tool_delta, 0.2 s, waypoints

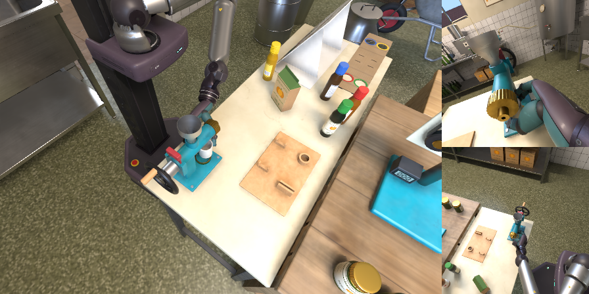R -26 584 367, 33 55 -76, -91 -3 -42, 39, tips 16 20 124, 24 74 126, 6 74 125, -10 43 56, -22 42 51. Base. Camera 649, 3 85 53, 100 -4 0

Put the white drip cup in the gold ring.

R499510506500500499485t501512498i499493499m500494499r500500500l500500500 B500500500
